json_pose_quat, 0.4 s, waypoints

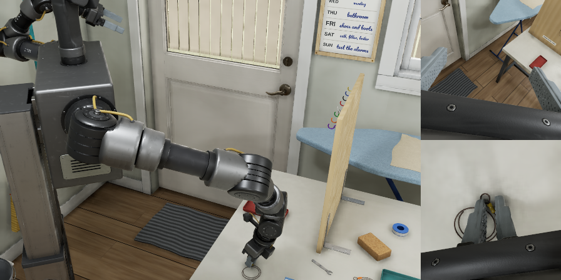R 508 -172 15, -16 26 -95, 85 52 0, 13. L 221 509 631, 87 -2 -50, -7 -99 -8, 110. Base. Camera 67 -1181 1079, 25 84 -49, 96 -28 0
{"right": {"position": [0.508, -0.172, 0.015], "rotation": [0.136, -0.482, -0.862, -0.073], "gripper": 0.013}, "left": {"position": [0.221, 0.509, 0.631], "rotation": [0.016, -0.864, 0.048, -0.502], "gripper": 0.110}, "base": [0.000, 0.000, 0.000]}

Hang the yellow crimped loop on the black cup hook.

{"right": {"position": [0.508, -0.172, 0.012], "gripper": 0.000}, "left": {"position": [0.222, 0.509, 0.631]}}
